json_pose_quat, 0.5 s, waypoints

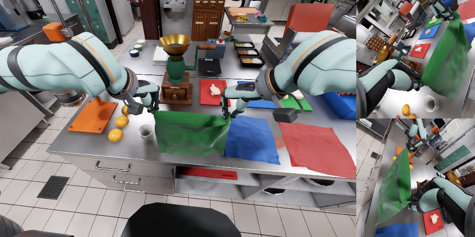R 372 -102 1140, 0 0 -100, 60 80 0, 0, tips 12 30 105, 20 40 105, 4 42 107. L 371 109 1141, 0 0 -100, -91 42 0, 0, tips 12 -39 104, 23 -42 105, 3 -35 104. Base. Head 6 46. Camera 110 8 1423, 64 7 -77, 10 -100 -1
{"right": {"position": [0.372, -0.102, 1.140], "rotation": [0.000, 0.316, 0.949, -0.001], "gripper": 0.000, "thumb": [0.012, 0.030, 0.105], "index": [0.020, 0.040, 0.105], "middle": [0.004, 0.042, 0.107]}, "left": {"position": [0.371, 0.109, 1.141], "rotation": [0.001, -0.538, 0.843, 0.000], "gripper": 0.000, "thumb": [0.012, -0.039, 0.104], "index": [0.023, -0.042, 0.105], "middle": [0.003, -0.035, 0.104]}, "base": [0.000, 0.000, 0.000], "head": [0.098, 0.799]}

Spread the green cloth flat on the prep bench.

{"right": {"position": [0.373, -0.102, 1.136], "thumb": [0.014, 0.051, 0.097], "index": [0.016, 0.030, 0.100], "middle": [0.004, 0.033, 0.102]}, "left": {"position": [0.371, 0.109, 1.136], "rotation": [0.003, -0.543, 0.840, -0.001], "thumb": [0.015, -0.054, 0.097], "index": [0.016, -0.032, 0.101], "middle": [0.004, -0.032, 0.102]}, "head": [0.116, 0.794]}
